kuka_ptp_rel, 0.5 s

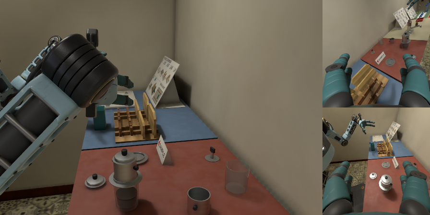R joints -20 47 57 123 -51 95 -133, 323 -310 360, 30 88 -37, 94 -35 -6, 112, tips 19 -66 131, 19 66 131, -19 66 131, -19 -66 131. L joints 8 36 25 118 -79 86 -149, 456 249 333, 45 -84 -30, -88 -35 -32, 112, tips 19 66 131, 19 -66 131, -19 -66 131, -19 66 131. Torso joints 772. Base. Camera 192 -821 498, 46 83 -32, 88 -48 0

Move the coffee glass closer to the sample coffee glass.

R: PTP_REL {A1 -1.40, A2 -0.98, A3 -10.08, A4 0.47, A5 -18.78, A6 -16.03, A7 0.92}
R: GRIP(98.1)
R: SET_thumb({thumb_x 0.0, thumb_y 8.0, thumb_z 0.5})
R: SET_index({index_x 0.0, index_y -7.5, index_z 0.0})
R: SET_middle({middle_x 0.0, middle_y -7.5, middle_z 0.0})
R: SET_ring({ring_x 0.0, ring_y 7.5, ring_z 0.0})
L: PTP_REL {A1 0.02, A2 0.01, A3 -0.01, A4 -0.05, A5 0.00, A6 0.00, A7 -0.03}
L: GRIP(72.4)
L: SET_thumb({thumb_x 0.0, thumb_y -25.4, thumb_z 1.3})
L: SET_index({index_x 0.0, index_y 32.6, index_z 1.4})
L: SET_middle({middle_x 0.0, middle_y 32.6, middle_z 1.4})
L: SET_ring({ring_x 0.0, ring_y -32.6, ring_z 1.4})
